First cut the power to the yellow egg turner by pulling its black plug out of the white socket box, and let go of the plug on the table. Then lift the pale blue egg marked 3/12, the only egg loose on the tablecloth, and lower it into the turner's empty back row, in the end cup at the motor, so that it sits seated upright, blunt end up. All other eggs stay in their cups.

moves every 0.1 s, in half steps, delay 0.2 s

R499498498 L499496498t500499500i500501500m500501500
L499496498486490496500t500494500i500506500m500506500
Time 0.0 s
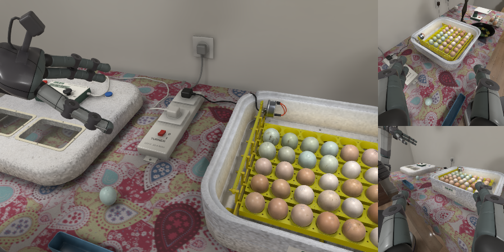C538 R566593251462512592592498539126t500425646i512574647m488574647e557638122 L462562349579556525525507403126t500575645i512426647m488426647e371612328

L499498498463474488500t500488500i500512500m500512500
L497498497440456481500t500488500i500512500m500512500
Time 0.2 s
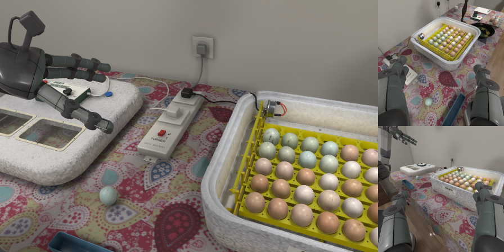C538 R566593251462512592592499539126t500425646i512574647m488574647e557638122 L462562349579556525525507404126t500574646i512427647m488427647e371612328

R497496497 L497496497421444474500t500490500i500511500m500511500
L497496497413438470500t500493500i500511500m500511500e486486475
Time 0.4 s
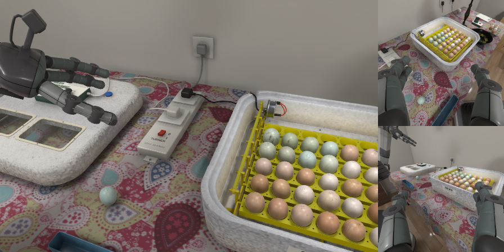C538 R566593251462512592592499539126t500425646i512574647m488574647e557638122 L462562349579556524536489407115t500567646i512435647m488435647e370611327

L499498498409436469500t500495500i500511500m500511500e491492484
L499498498410436471500t500495500i500511500m500511500e497494497
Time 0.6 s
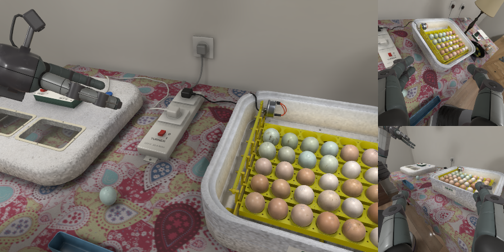C538 R566593250462512592592498539126t500425646i512574647m488574647e557638122 L462562349579556525552460424103t500561646i512441647m488441647e367609322

L499496498408436472500t500494500i500511500m500511500e502496506
L497496497407434470500t500493500i500511500m500511500e505500509
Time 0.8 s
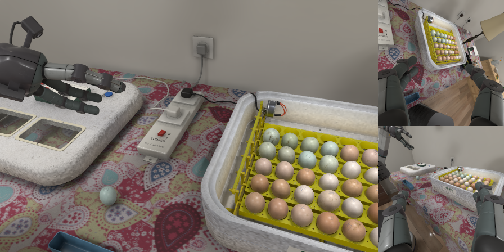C538 R566593250462512592592499539126t500425646i512574647m488574647e557638122 L462562349579556525560435454092t500558646i512448647m488448647e366608320

L498498499410436471500t500492500i500511500m500511500e501500504
L499496498410436471500t500491500i500510500m500510500e498498501
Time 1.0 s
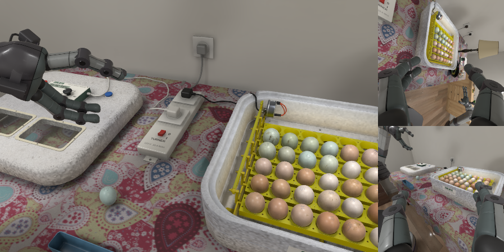C538 R566593250462512592592498539126t500425646i512574647m488574647e557638122 L462562349579556524559420493083t500554646i512454647m488454647e366608320

L499496498407434470500t500491500i500505500m500505500e501494502
L500504508428448478500t500491500i500504500m500504500e504498505
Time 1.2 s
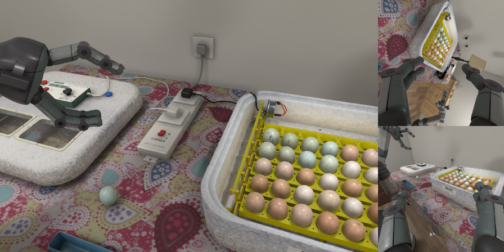C538 R566593251462512592592499539126t500425646i512574647m488574647e557638122 L462562349579556524548418531072t500550646i512460647m488460647e366608321

L504512526459466489500t500491500e501498504
L511522549479476498500t500500499
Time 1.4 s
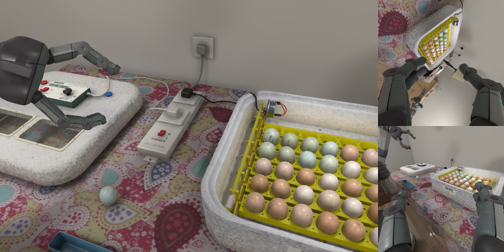C538 R566593250462512592592499539126t500425646i512574647m488574647e557638122 L462562349579556525530430565063t500544646i512464647m488464647e366608320

L515530569484476503500t500489498i500511498m500511498
L519538584480472504500t500497500i500501500m500501500
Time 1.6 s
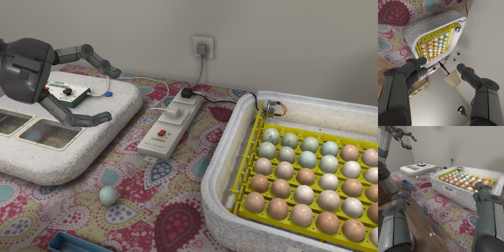C538 R566593250462512592592499539126t500425646i512574647m488574647e557638122 L463564353578557526521437575057t500539646i512465647m488465647e366608321

L519542588480468502500t500490499i500506499m500506499
L519542588479468500500t500501501i500496501m500496501
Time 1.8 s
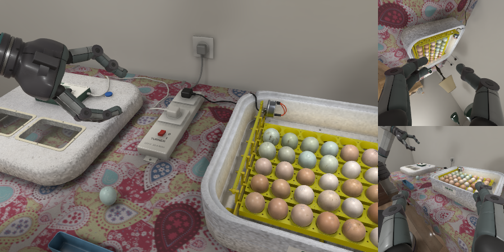C538 R566593250462512592592498539126t500425646i512574647m488574647e557638122 L465568361575560529515442580049t500536645i512469646m488469646e366606320

L519540588479468500500t500501500e511468522
L521540590479466500500e518464530
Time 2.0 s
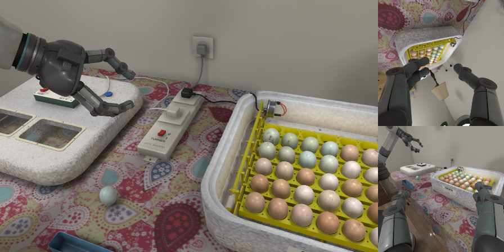C538 R566593251462512592592499539126t500425646i512574647m488574647e557638122 L467573370571563532506449586045t500533645i512470646m488470646e366603320

L521540590480466502500i500498500m500498500e521464535
L520540588482466501500
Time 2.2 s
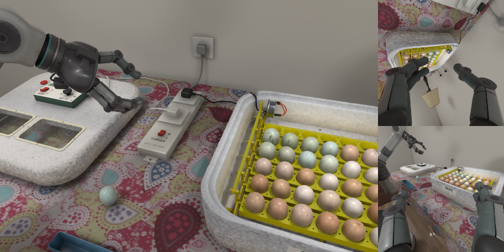C538 R566593250462512592592499539126t500425646i512574647m488574647e557638122 L469577380567566535496456590049t500534645i512468647m488468647e367600322

L520538586483468499500e524452532
L520540586483466499500e528454536
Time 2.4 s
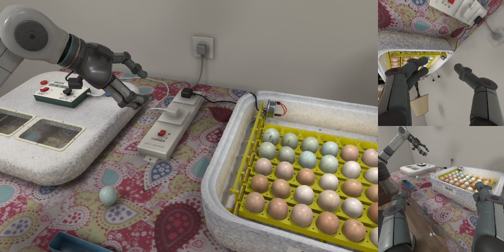C538 R566593251462512592592499539126t500425646i512574647m488574647e557638122 L471582389562569537486463592051t500535645i512467647m488467647e369596325

L519540588481466500500e537462545
L520540588484466501500e546476555
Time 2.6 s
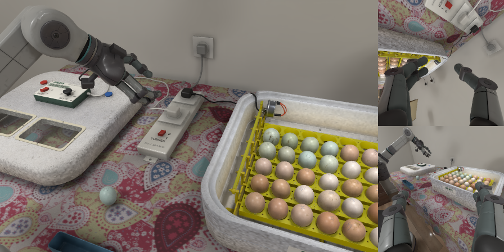C538 R566593251462512592592498539126t500425646i512574647m488574647e558638122 L473586399558571540475469592051t500535645i512466647m488466647e371592328

L521542590484466501500
L520538586485466498500
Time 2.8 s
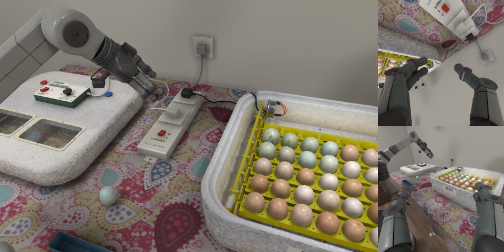C538 R566593250462512592592498539126t500425646i512574647m488574647e557638122 L475591408553574541464476590051t500535645i512466647m488466647e374588332

L520538586485464498500
L520538588485464498500
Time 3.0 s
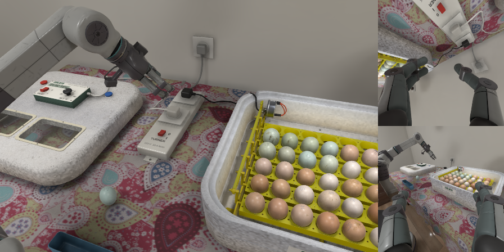C538 R566593251462512592592499539126t500425646i512574647m488574647e557638122 L478596417547577543454481586051t500535645i512466647m488466647e379586338

L520542588485464500500
L519542584485464500500
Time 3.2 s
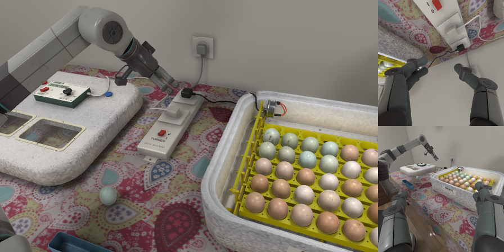C538 R566593251462512592592498539126t500425646i512574647m488574647e557638122 L480600426542579544443486581051t500535645i512466647m488466647e384585343

L519540578487464500500
L519542578487464498500
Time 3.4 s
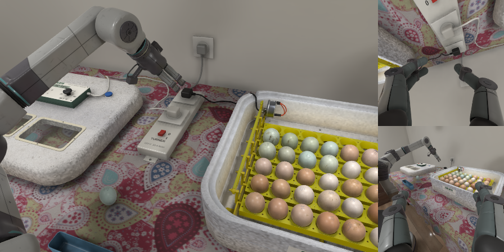C538 R566593251462512592592499539126t500425646i512574647m488574647e557638122 L482605436536582544433490574051t500535645i512466647m488466647e391585349

L520546580487464500500
L521552582489464499500
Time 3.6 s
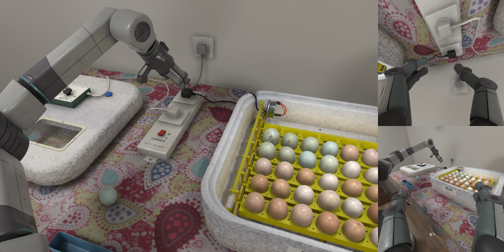C538 R566593251462512592592499539126t500425646i512574647m488574647e557638122 L484610444531584544424494565051t500535645i512466647m488466647e399588355

L521558577489466499500
L518548559492472500500e597542529
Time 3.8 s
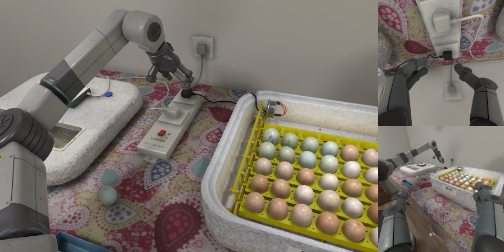C538 R566593251462512592592498539126t500425646i512574647m488574647e557638122 L486615453526587543417497555051t500535645i512466647m488466647e408593360

L513530536496480501500
L506508519500488500500
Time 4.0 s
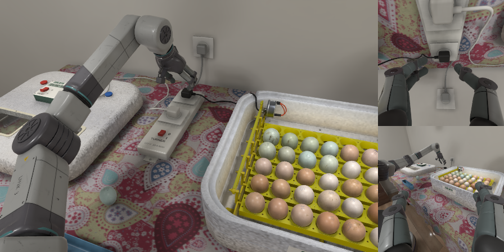C538 R566593251462512592592499539126t500425646i512574647m488574647e557638122 L488622461521588542411500545051t500535645i512466647m488466647e419599364

L500504508500494500500
R499498498 L501500504
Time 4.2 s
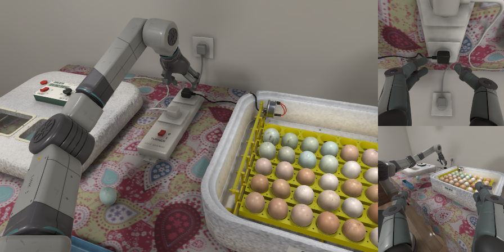C538 R566593251462512592592498539126t500425646i512574647m488574647e557638121 L489625464518589542408500539051t500535645i512466647m488466647e425601366

L500498500
L499496498
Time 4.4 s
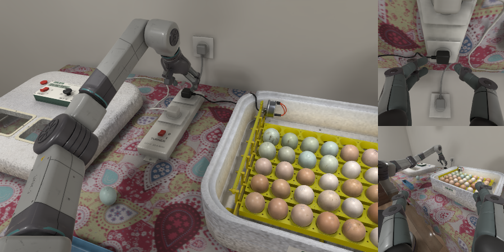C538 R566593250462512592592498539126t500425646i512574647m488574647e557638121 L489626465517589542408500538051t500535645i512466647m488466647e428602366

hold
L499494496500498500500
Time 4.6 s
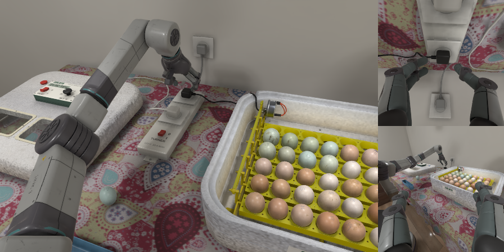C538 R566593251462512592592499539126t500425646i512574647m488574647e557638121 L490626465517589542408500538051t500535645i512466647m488466647e428602366

L499496496
L499496496500500500500
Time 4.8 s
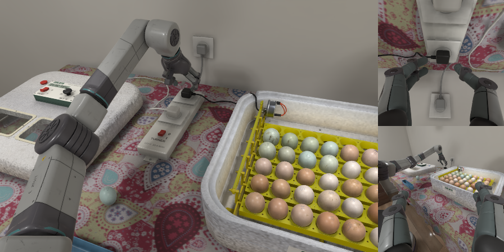C538 R566593251462512592592499539126t500425646i512574647m488574647e557638121 L490626465517589542408500538051t500535645i512466647m488466647e428602366

hold
hold
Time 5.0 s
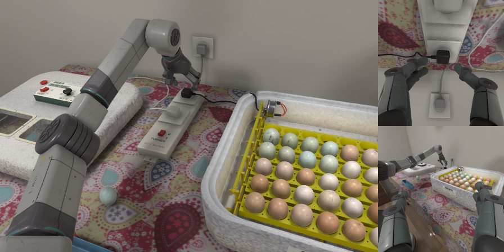C538 R566593251462512592592499539126t500425646i512574647m488574647e557638121 L490626465517589542407500537051t500535645i512466647m488466647e428602366

L499506502
L499522511
L501534516
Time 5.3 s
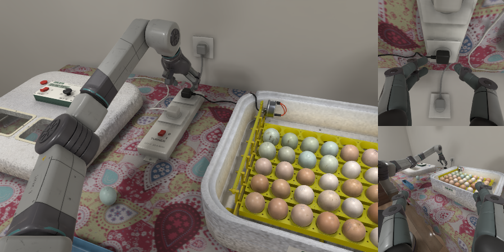C538 R566593251462512592592499539126t500425646i512574647m488574647e557638121 L490626465517589542407500538051t500535645i512466647m488466647e428602366

L501538518
L503534518
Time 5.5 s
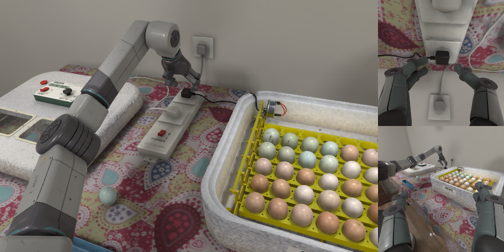C538 R566593251462512592592498539126t500425646i512574647m488574647e557638121 L490628466517589542407500538051t500535645i512466647m488466647e429602366

L504530513
L502518508
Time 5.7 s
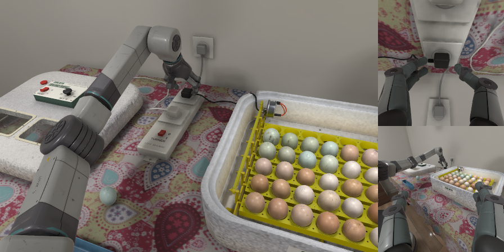C538 R566593251462512592592499539126t500425646i512574647m488574647e557638121 L490632469517589542407500538051t500535645i512466647m488466647e431603367

hold
hold
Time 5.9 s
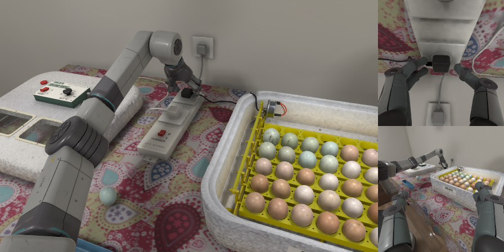C538 R566593251462512592592499539126t500425646i512574647m488574647e557638121 L491636471517589542407500538051t500535645i512466647m488466647e433604367

hold
hold
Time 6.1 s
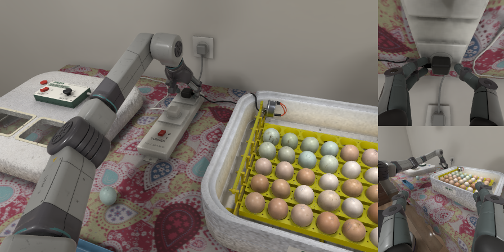C538 R566593251462512592592499539126t500425646i512574647m488574647e557638121 L491637471517589542407500538051t500535645i512466647m488466647e433604367

hold
L499496496
L498494494
hold
L496494495
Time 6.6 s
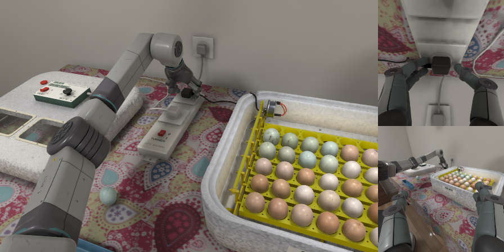C538 R566593251462512592592499539126t500425646i512574647m488574647e557638121 L491637471517589542407500538051t500535645i512466647m488466647e433604367

hold
hold
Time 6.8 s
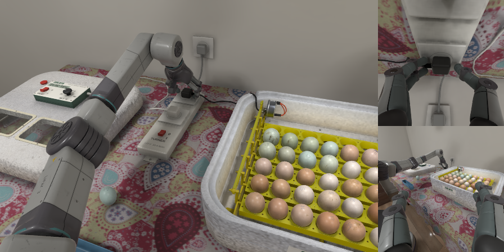C538 R566593251462512592592499539126t500425646i512574647m488574647e557638121 L491637471517589542407500538051t500535645i512466647m488466647e433604367

Lt500499500i500502500m500502500
Lt500495500i500505500m500505500
hold
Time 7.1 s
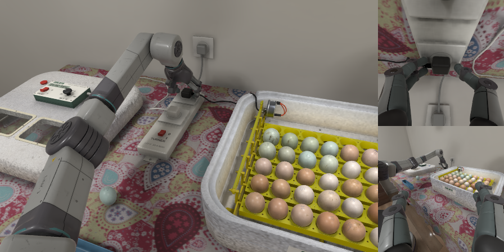C538 R566593251462512592592499539126t500425646i512574647m488574647e557638121 L490637471517589542407500538052t500535645i512466647m488466647e433604367

Lt500495500i500505500m500505500
Lt500495500i500505500m500506500
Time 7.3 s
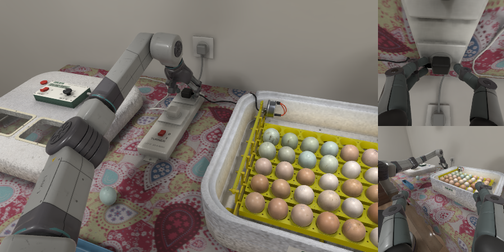C538 R566593251462512592592499539126t500425646i512574647m488574647e557638121 L490637471517589542407500538048t500533645i512468647m488467647e433604367

Lt500495500i500505500m500506500
Lt500495500i500505500m500506500
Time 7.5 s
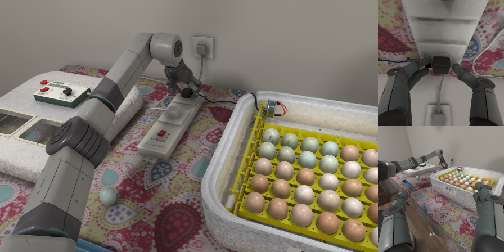C538 R566593251462512592592499539126t500425646i512574647m488574647e557638121 L491637471517589542407500538043t500530645i512471647m488469647e433604367

Lt500495500i500506500m500506500
L499496496t500498500m500506499
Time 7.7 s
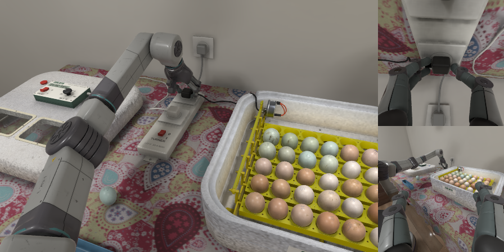C538 R566593251462512592592499539126t500425646i512574647m488574647e557638121 L490637471517589542407500538037t500527645i512474647m488472647e433604367

Lt500501500i500501499m500506499
Li500500499m500506499
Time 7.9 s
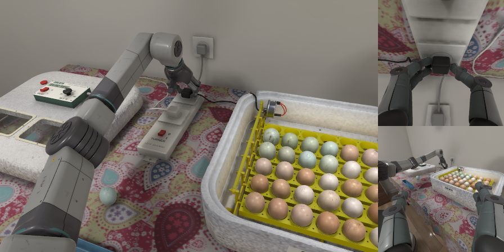C538 R566593251462512592592499539126t500425646i512574647m488574647e557638121 L490636471517589542407500538033t500525646i512475647m488474647e433604367

Lt500487496i500511497m500509497
Lt500471488i500522493m500520493
Lt500460479i500532487m500530487
Lt500461478i500532486m500531487
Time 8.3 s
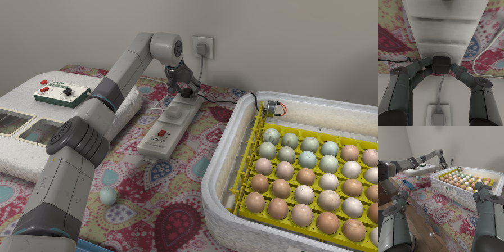C538 R566593251462512592592499539126t500425646i512574647m488574647e557638121 L491637471517589542407500538033t500526645i512476647m488476647e433604367

L499482496
L499466496
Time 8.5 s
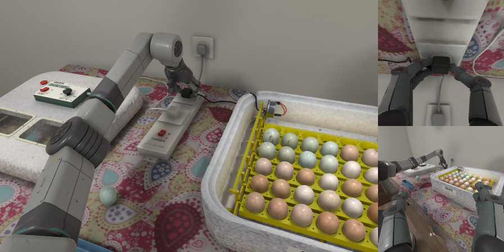C538 R566593251462512592592499539126t500425646i512574647m488574647e557638121 L490637471517589542407500538029t500523645i512477646m488477646e433604367

L499446496t500463479
L500428492
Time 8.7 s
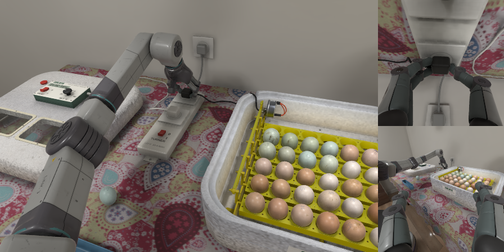C538 R566593251462512592592499539126t500425646i512574647m488574647e557638121 L490637471517589541407500538029t500523645i512476646m488477646e433604367

L515430473498500501500
L539458450491500505500t500466482i500529488m500528488
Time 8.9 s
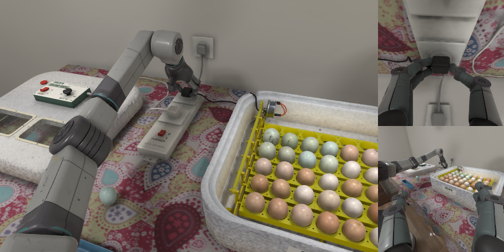C538 R566593251462512592592499539126t500425646i512574647m488574647e557638121 L491634471517590541407500538029t500523645i512476646m488476647e434603367

L560482429485500507500t500469485i500527490m500526490
L571498416481500508500t500466482i500530488m500528488
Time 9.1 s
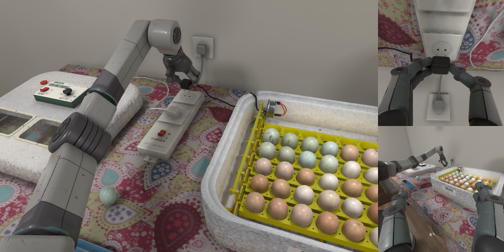C538 R566593250462512592592498539126t500425646i512574647m488574647e557638121 L491626469517590541407500538029t500523645i512476646m488476647e435601367

L566520415480500508500t500463479i500532486m500531486
L559542426480500508500
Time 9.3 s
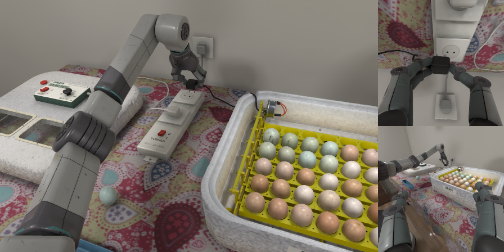C538 R566593251462512592592499539126t500425646i512574647m488574647e557638121 L497624463515592537407500538029t500523645i512476646m488476647e438601367

L535560452481500506500t500466482i500530488m500529488
L516566478485500505500t500470485i500527490m500525490
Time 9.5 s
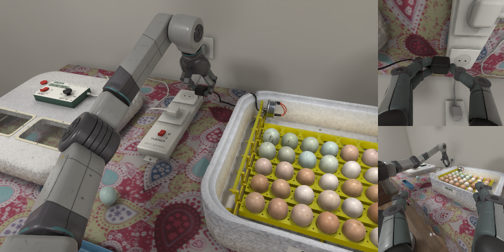C538 R566593251462512592592499539126t500425646i512574647m488574647e557638122 L505626454512595530407500538029t500523645i512476646m488476646e440602367

L501556496490500503500t500473488i500524492m500523492
L499538498
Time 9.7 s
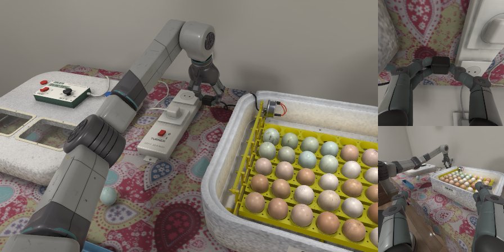C538 R566593251462512592592499539126t500425646i512574647m488574647e557638122 L509632448510597524407500538029t500523644i512476646m488476647e443604367

L499516496i500524491
L497502497500500500500
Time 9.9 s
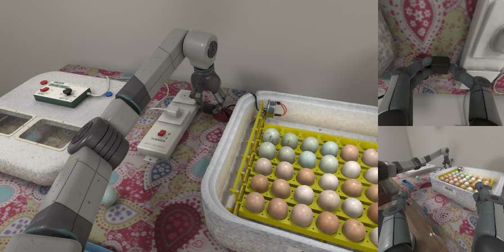C538 R566593251462512592592499539126t500425646i512574647m488574647e557638121 L509639448508598520407500538029t500523645i512476647m488476647e444606367

L499496496
hold
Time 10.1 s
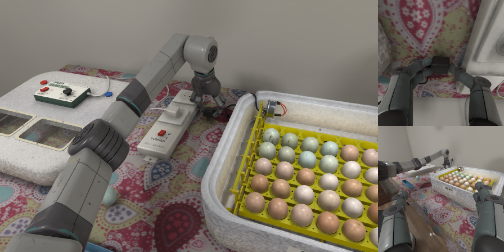C538 R566593251462512592592499539126t500425646i512574647m488574647e557638121 L509642448508598519407500538029t500523645i512476647m488476647e443607367

hold
hold
